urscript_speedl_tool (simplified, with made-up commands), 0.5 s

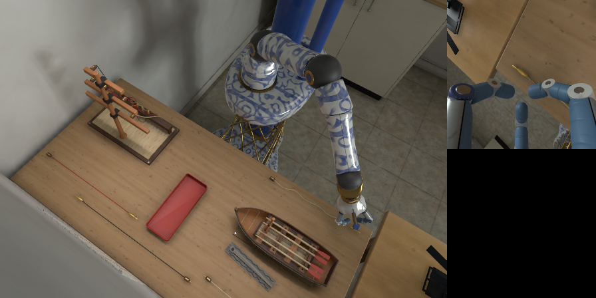R 520 1080 305, 38 89 -24, -75 45 49, 22, tips 0 -19 132, 16 9 132, -16 10 132. Base. Camera 1152, 5 88 47, 100 -6 0

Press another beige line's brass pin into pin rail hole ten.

speedl(in_tool([0.002, -0.001, 0.057, 0.00, 0.01, 0.02]), a=5)
rq_move(216)
set_thumb([0.000, 0.000, 0.000])
set_index([0.000, 0.000, 0.000])
set_middle([0.000, 0.000, 0.000])
set_base([0.000, 0.000, 0.000])
